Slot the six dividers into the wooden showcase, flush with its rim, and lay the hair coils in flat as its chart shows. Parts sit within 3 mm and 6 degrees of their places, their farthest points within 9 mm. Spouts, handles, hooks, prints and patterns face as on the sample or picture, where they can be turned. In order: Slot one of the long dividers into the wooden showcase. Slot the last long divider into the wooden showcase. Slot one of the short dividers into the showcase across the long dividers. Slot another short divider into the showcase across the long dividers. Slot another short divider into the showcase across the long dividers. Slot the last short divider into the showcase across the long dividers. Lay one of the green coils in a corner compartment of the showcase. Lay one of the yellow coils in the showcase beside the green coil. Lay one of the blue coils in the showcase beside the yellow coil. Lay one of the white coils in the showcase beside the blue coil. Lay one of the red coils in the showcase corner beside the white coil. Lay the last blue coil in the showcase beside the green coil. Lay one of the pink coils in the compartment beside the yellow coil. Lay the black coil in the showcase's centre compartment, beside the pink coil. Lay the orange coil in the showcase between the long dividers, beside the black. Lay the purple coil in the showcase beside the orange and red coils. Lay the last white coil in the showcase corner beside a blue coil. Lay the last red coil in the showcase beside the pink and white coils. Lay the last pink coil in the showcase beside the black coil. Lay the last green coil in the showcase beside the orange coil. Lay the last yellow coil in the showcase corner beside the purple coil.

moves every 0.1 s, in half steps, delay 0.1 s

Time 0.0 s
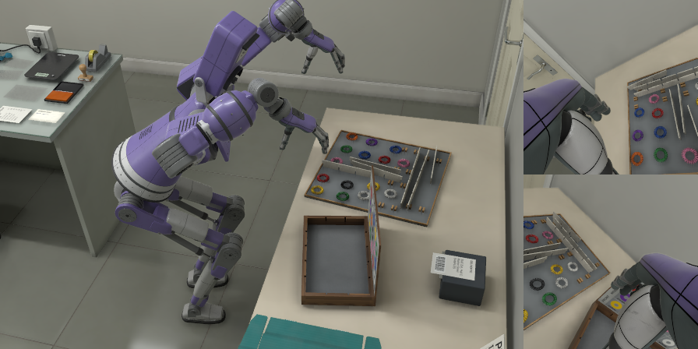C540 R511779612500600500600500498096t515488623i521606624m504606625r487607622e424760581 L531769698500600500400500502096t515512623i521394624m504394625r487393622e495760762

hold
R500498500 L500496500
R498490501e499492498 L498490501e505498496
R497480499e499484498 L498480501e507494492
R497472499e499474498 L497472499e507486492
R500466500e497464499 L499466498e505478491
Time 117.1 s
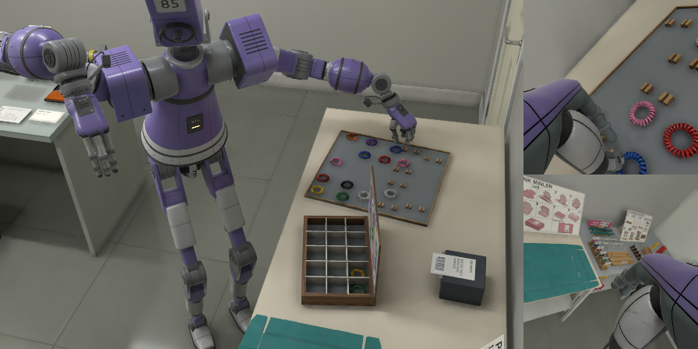C540 R399709522500600500543500410096t515488623i521606624m504606625r487607622e334684591 L598840689500600500425500566005t515467624i516439625m506456574r490460566e511775718

hold
L498510501
L497520504
L499526503
L500526500
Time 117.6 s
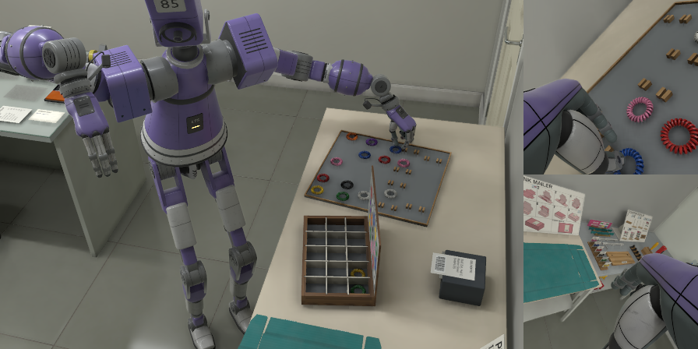C540 R399709522500600500543500410096t515488623i521606624m504606625r487607622e334684591 L598843689500600500425500566005t515467624i516439625m506456574r490460566e511776718

L499522498
L498516501
hold
hold
hold
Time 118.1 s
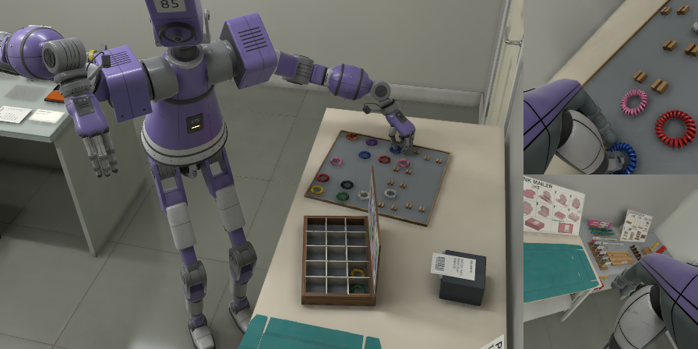C540 R399709522500600500543500410096t515488623i521606624m504606625r487607622e334684591 L598847689500600500425500566005t515467624i516439625m506456574r490460566e511778716

Lt500496500i500503500
hold
hold
Lt501500500i499500500
Lt500497499i500503499m500500498r500500498
Lm500500497r500500497
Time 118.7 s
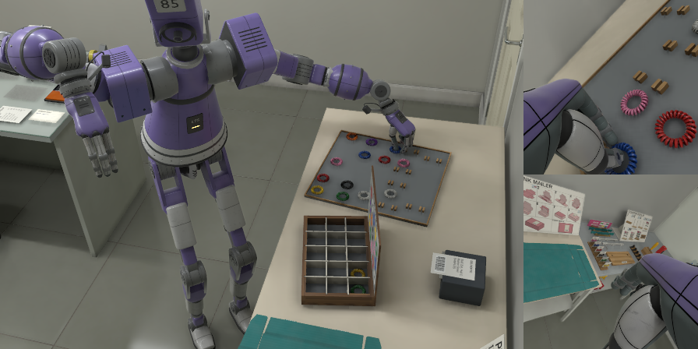C540 R399709522500600500543500410096t515488623i521606624m504606625r487607622e334684591 L598847689500600500425500566001t515464624i516441625m506456574r490460566e511778716

Lm500500497
Lm500500497r500500497
L502496499m500500497r500499498
L502490499r500499498
L500476500
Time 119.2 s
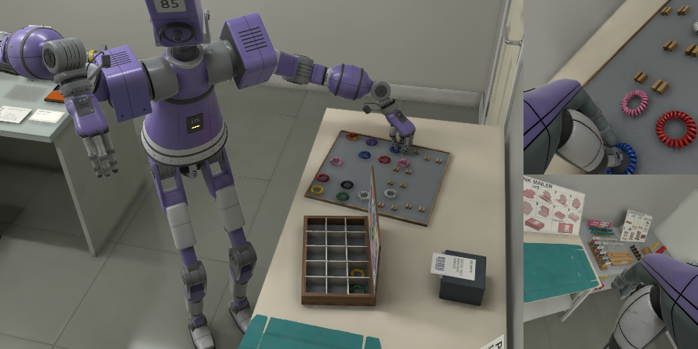C540 R399709522500600500543500410096t515488623i521606624m504606625r487607622e334684591 L598846689500600500425500566000t515463624i516443625m506456569r490459562e511778716

L500460500
L500462500
L500480500
hold
hold
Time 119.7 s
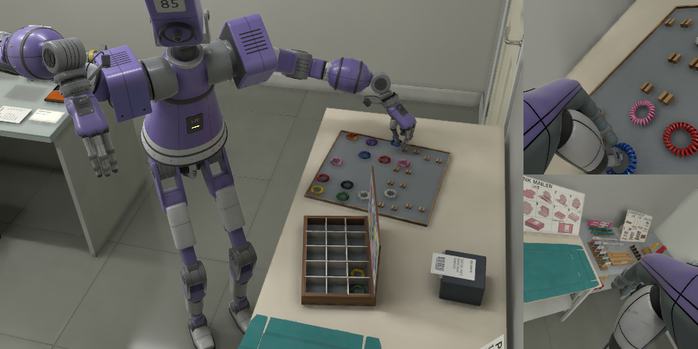C540 R399709522500600500543500410096t515488623i521606624m504606625r487607622e334684591 L598839689500600500425500566000t515463624i516443625m506456569r490459561e510775719

L500500500
L496488495
L488466488
L470458470501500497500
L448464448500500496500
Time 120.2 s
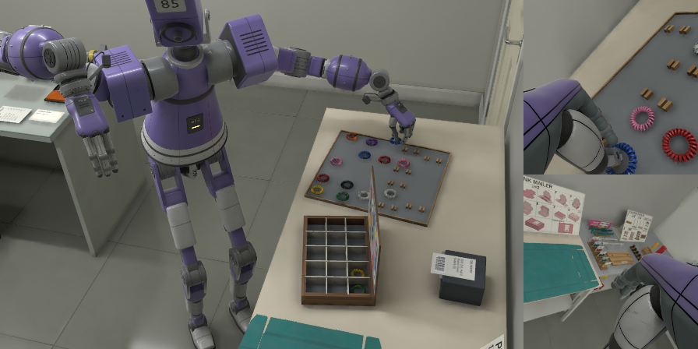C540 R400709522500600500543500410096t515488623i521606624m504606625r487607622e334684591 L596835688500600500425500566000t515463624i516443625m506456569r490459561e509774720

L431478431498500496500
L426490425498500496500
L427498420498502496500
L428500417498502496500
L434500414498502496500
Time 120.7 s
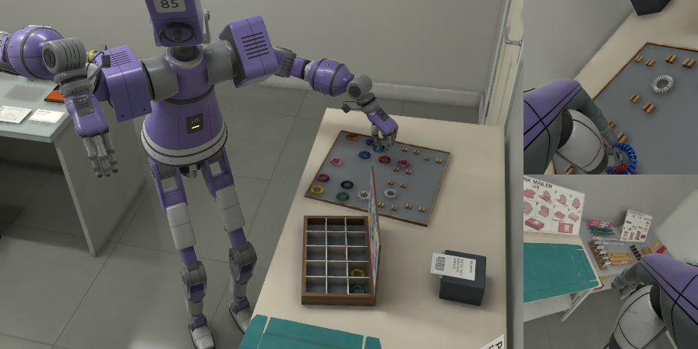C540 R399709522500600500543500410096t515488623i521606624m504606625r487607622e334683591 L578831669505600500425504566000t515463624i516443625m506456569r490459561e497776725

L437500413497502495500
L441500406497502495500
L444500405498502492500
L450500407497502490500
L452502401497502488500
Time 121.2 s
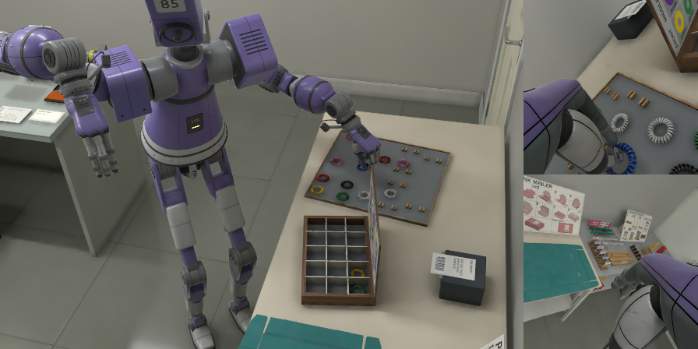C540 R399709522500600500543500410096t515488623i521606624m504606625r487607622e334683591 L562831646511599498426510567000t515463624i516443625m506456569r490459561e489786719

L456502401497502488500
L459500398498502487500
L463500398498502487500
L468500398498502487500
L472500398498502487500e497536426
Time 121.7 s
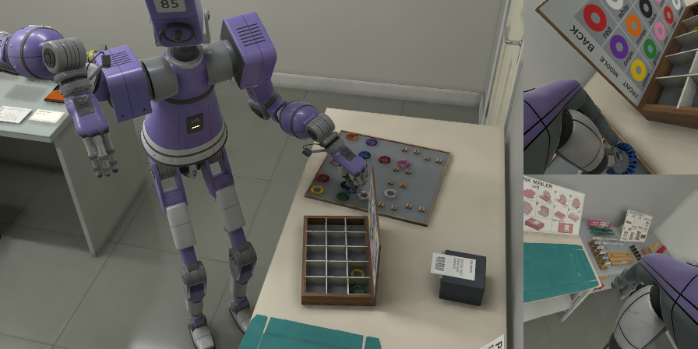C540 R399709522500600500543500410096t515488623i521606624m504606625r487607622e334683591 L551831619522597495429519568000t515463624i516443625m506456569r490459561e483801702

L476500396498504487500e508528429
L479502394498504487500e520520432
L486502393496502487500e525516432
L491502395496502487500e530512430
L496502393497504486500e532508424
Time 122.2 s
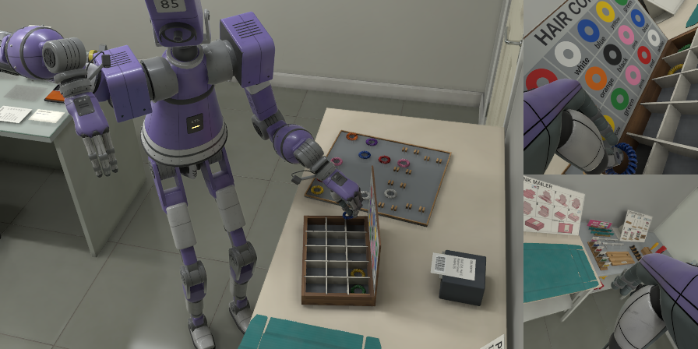C540 R399709522500600500543500410096t515488623i521606624m504606625r487607622e334683591 L545831591534594493433529569000t515463624i516443625m506456569r490459561e485808682

L500500395497504486500e524504422
L500502395496504487500e528498422
L501508411497502488500e523496433
L502516430497502488500e517494447
L499518458e510496471
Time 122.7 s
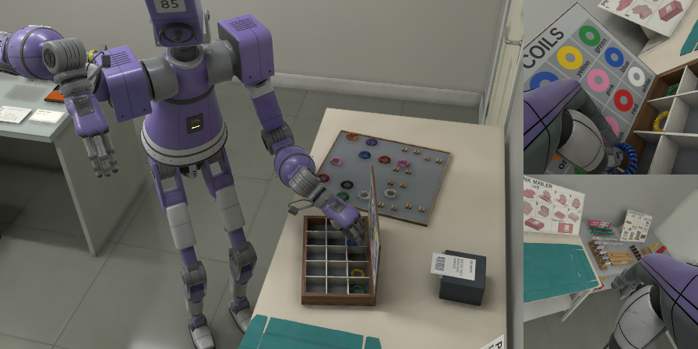C540 R399709522500600500543500410096t515488623i521606624m504606625r487607622e334684591 L545832565545589490439539569000t515463624i516443625m506456569r490459561e492808662

L501510484e508498489
L501502497
hold
hold
hold
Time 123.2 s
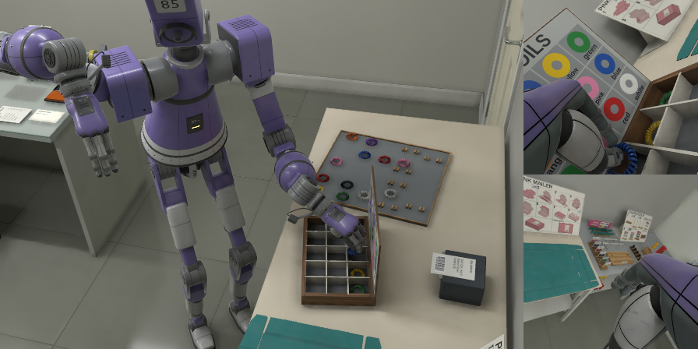C540 R399709522500600500543500410096t515488623i521606624m504606625r487607622e334684591 L545834561546588488440540569000t515463624i516443625m506456569r490459561e493808658

hold
L501502502
hold
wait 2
L509512500
L513526500
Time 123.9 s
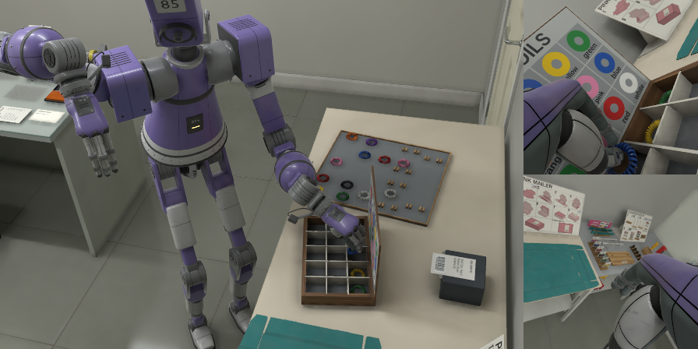C540 R399709522500600500543500410096t515488623i521606624m504606625r487607622e334684591 L545834561546588488440540569000t515463624i516443625m506456569r490459561e493808658

L513532498
L506532499
L502526499
L500520500
L500512500
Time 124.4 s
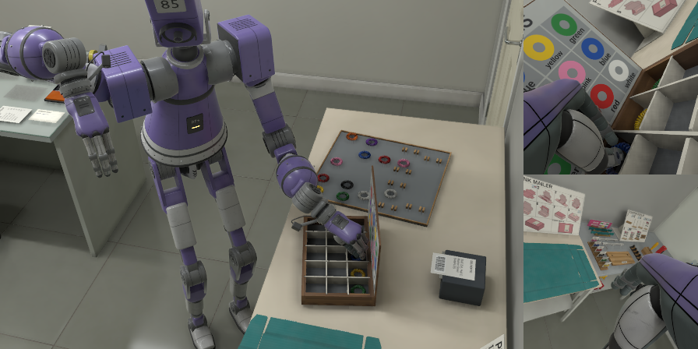C540 R399709522500600500543500410096t515488623i521606624m504606625r487607622e334684591 L547842561546588488440540569000t515463624i516443625m506456569r490459561e493808657

hold
L500502500t500499500i500501500m500501501r500500501
Lt500502501i499498501m500501503r500501503
Lt500503501i499497501m500501504r500501505
L500500500t500503500
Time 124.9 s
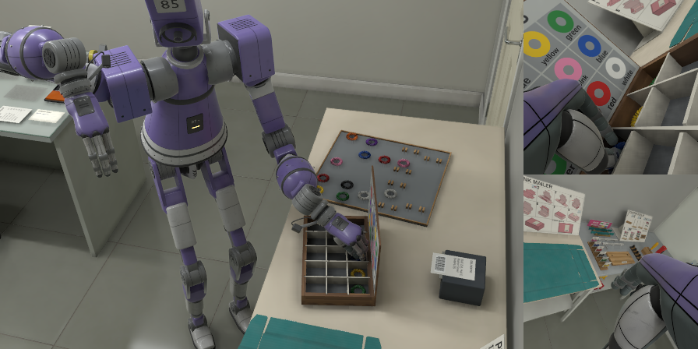C540 R399709522500600500543500410096t515488623i521606624m504606625r487607622e334684591 L547843561546588488440540569000t515464624i516442625m506457571r490459563e493808657

Li500498500m500500502
Li500499500m500500502
L500498500
L498482501
L494460501
L489434505502498504500
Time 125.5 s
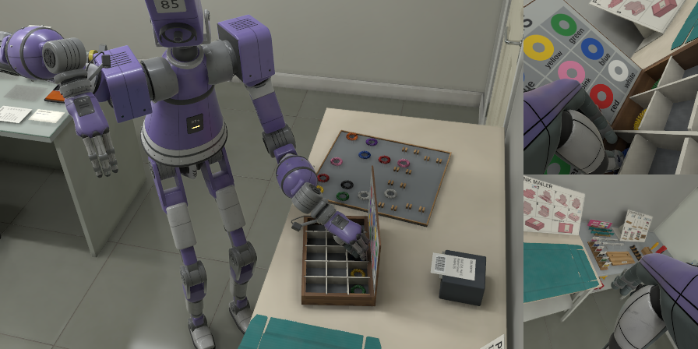C540 R399709522500600500543500410096t515488623i521606624m504606625r487607622e334684591 L547840561546588488440540569003t515466624i516440626m506457574r490460566e493808657

L485416514502498508500
L482418540503498514500e515496522
L480436568505496520500t501501501i500499500e515498539
L477462589505496524500
L475484599505496524500t500501500
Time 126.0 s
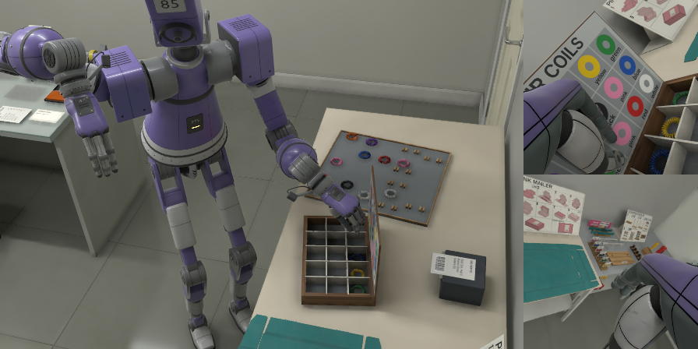C540 R399710522500600500543500410096t515488623i521606624m504606625r487607622e334684591 L542822572536593492434531569004t515467624i516439626m506457574r490460566e495807662

L483494606505496524500
L495498607505496524500
L512500607504496522500
L528502607506496522500
L543500601505496520500
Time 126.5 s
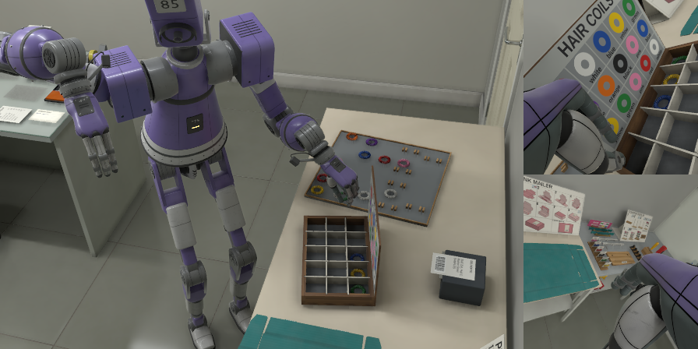C540 R399709522500600500543500410096t515488623i521606624m504606625r487607622e334684591 L541821600516599496428514568005t515468624i516439626m506457574r490460566e495805683

L556500595505496520500
L568500585504496518500
L579500575503496514500
L591500563
L598502550
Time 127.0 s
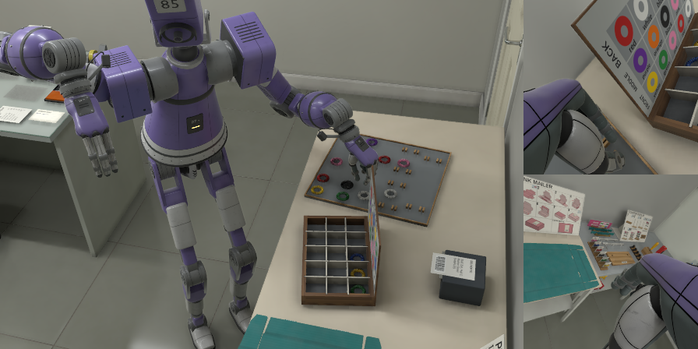C540 R399709522500600500543500410096t515488623i521606624m504606625r487607622e334684591 L558821622500600500425500566005t515468624i516439626m506457574r490460566e501797698

L600512540
L596526533
L579552526
L560574518
L531578509
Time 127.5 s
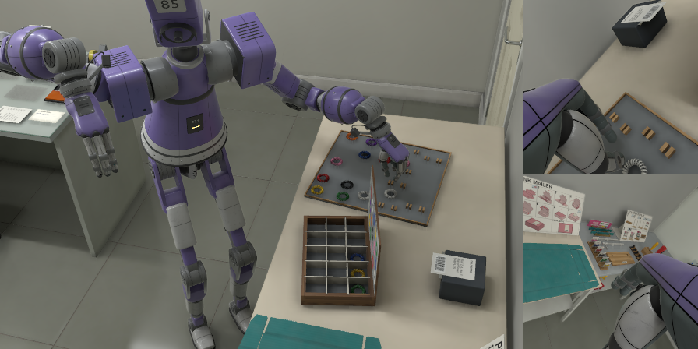C540 R399709522500600500543500410096t515488623i521606624m504606625r487607622e334684591 L582829631499600500424500566005t515468624i516439626m506457574r490460566e511792699

L515566504
L504540500
L500516500
hold
hold
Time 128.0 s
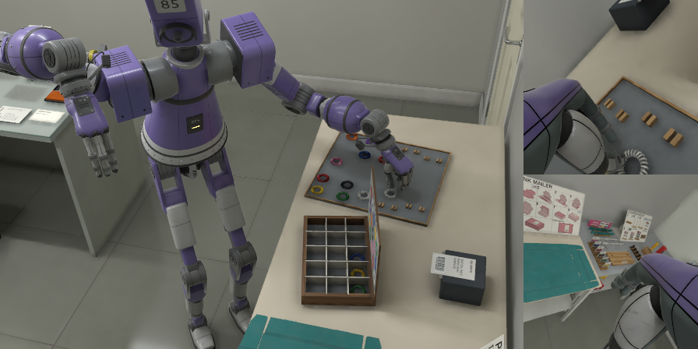C540 R399709522500600500543500410096t515488623i521606624m504606625r487607622e334684591 L585840632500600500424500566005t515468624i516439626m506457574r490460566e511794696

hold
hold
hold
L499500498
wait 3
L498510501
L497520499
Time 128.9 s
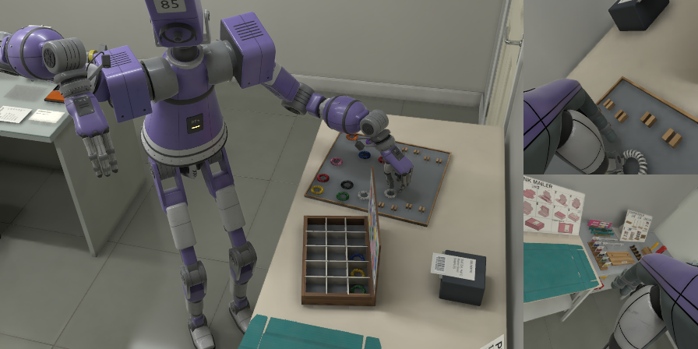C540 R399709522500600500543500410096t515488623i521606624m504606625r487607622e334684591 L585840632500600500424500566005t515468624i516439626m506457574r490460566e510794696

L497528499
L500528500
L502522499
L500514500
L500506500
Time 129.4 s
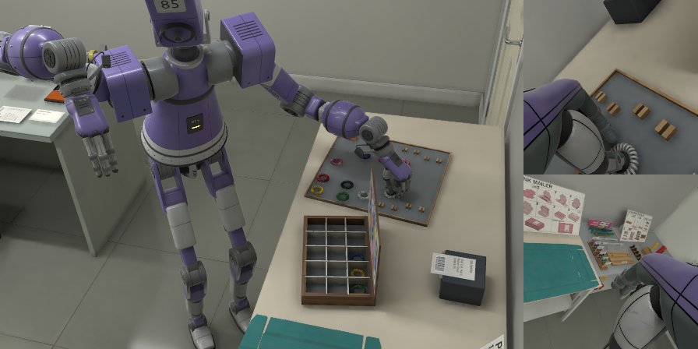C540 R399709522500600500543500410096t515488623i521606624m504606625r487607622e334684591 L584846631500600500424500566005t515468624i516439626m506457574r490460566e509795695

hold
hold
Lt500497500i500503500
Lt500495500i500505500
hold
Lt500498499i500503499
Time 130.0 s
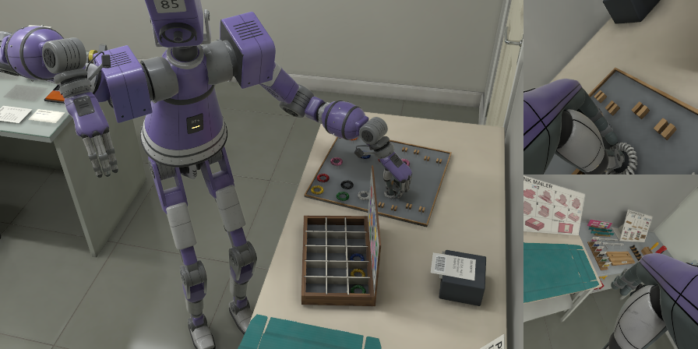C540 R399709522500600500543500410096t515488623i521606624m504606625r487607622e334684591 L584847632500600500424500566000t515465624i516442626m506457574r490460566e509795695

Lt500496499i501505499m500500498r500500498
Lm500500497r500500497
Li501504499m500500497
Lt500496499m500500497r500500497
Li500504499m500500497r500499498
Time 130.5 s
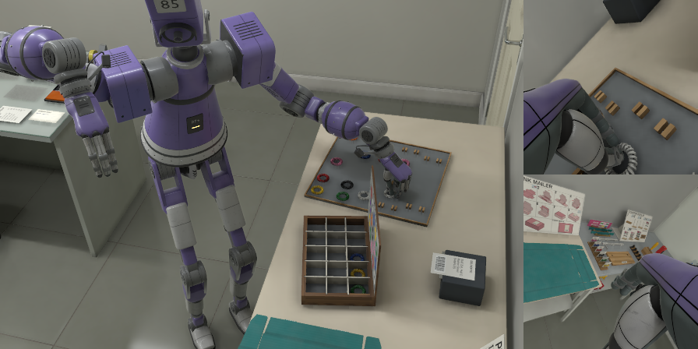C540 R399709522500600500543500410096t515488623i521606624m504606625r487607622e334684591 L584847632500600500424500566000t515464624i516445625m506457571r490460563e509795695

L500494500r500499498
L500484500
L500468500
L500456500
L500468500t501495499m500499499
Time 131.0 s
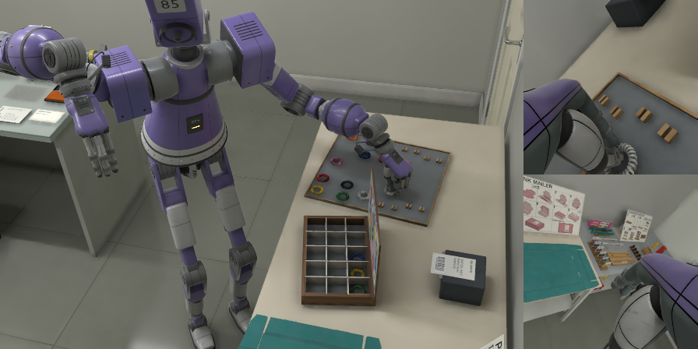C540 R399709522500600500543500410096t515488623i521606624m504606625r487607622e334684591 L584842632500600500424500565000t515464624i516445626m506457569r490459561e509795696

L500488500
Li501504498
Lt500496499i501504499
L497496499t500497499i501503499m500500501r500500501
L488476497t500496499i500504499
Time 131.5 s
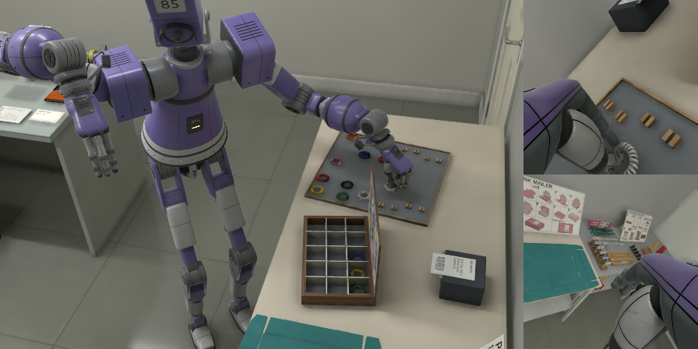C540 R399709522500600500543500410096t515488623i521606624m504606625r487607622e334684591 L584839632500600500424500566000t515463624i516445626m506456568r490459561e510794696

L471458494501500497500
L437458489499502494500t500497499i500503499m500500501
L405472479498502492500
L391486469499502494500t500498499i500502499m500501502r500501501
L395496458498502492500
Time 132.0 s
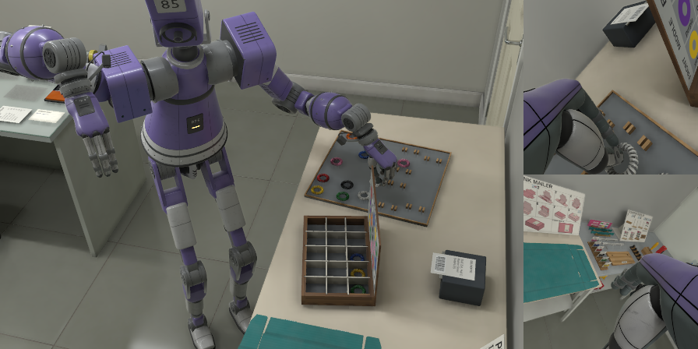C540 R399709522500600500543500410096t515488623i521606624m504606625r487607622e334684591 L569831628505600499425504566000t515464624i516445626m506456570r490459562e503795701

L404502445497502486500t500496499i501504499
L411504428497504479500t500495499i501505499m500500499
L430502412496504478500r500499499
L442500399495504476500t500495499m500499498e459532438
L464500391495504476500t500496499i500504499e489524436
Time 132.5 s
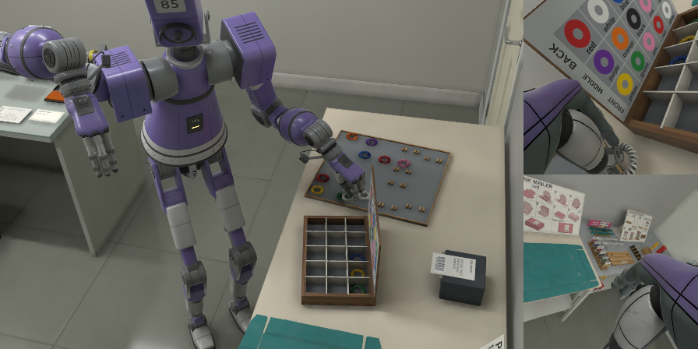C540 R399709522500600500543500410096t515488623i521606624m504606625r487607622e335684591 L547831611521598496428518568000t515463624i516445626m506457570r490459562e485804695

L483502388495506476500i500503499e518516438
L503502387494506474500t500497499m500500501e525516428
L514506397495504476500r500501501e528512430
L513514413497504479500i500502499m500501502e530504443
L511520441497504484500r500501502e516500461
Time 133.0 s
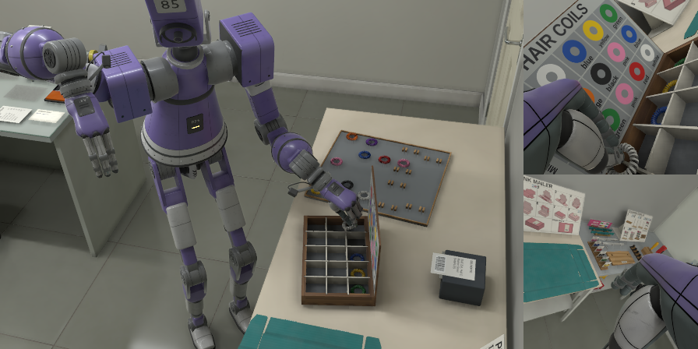C540 R399710522500600500543500410096t515488623i521606624m504606625r487607622e335684591 L545832582542590490437536569000t515464624i516445626m506456570r490459562e487809676

L507516470t500498500m500500502e503502479
Lt500497499e501502493
Lt500496499i501504499
Lm500500499r500500499
hold
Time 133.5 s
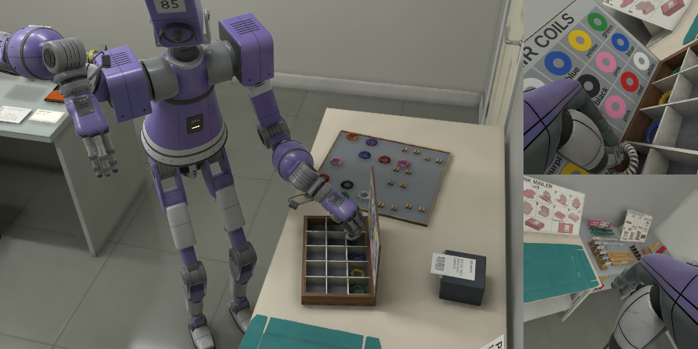C540 R399709522500600500543500410096t515488623i521606624m504606625r487607622e334684591 L546834576546588488440540569000t515463624i516445626m506456572r490460564e489809671

Lt500497499i500503499
L503500501
Lm500500501r500500501
Lt500497500i500502500
Li500503499
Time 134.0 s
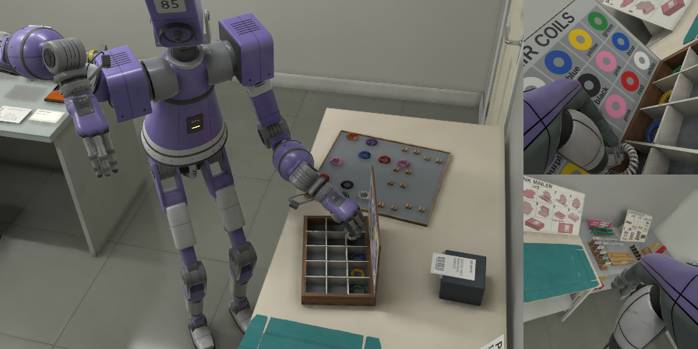C540 R399709522500600500543500410096t515488623i521606624m504606625r487607622e334684591 L546834576546588488440540569000t515464624i516445626m506456571r490460563e489809671

Lt500497499
hold
hold
L507514501i500503500
L512526501
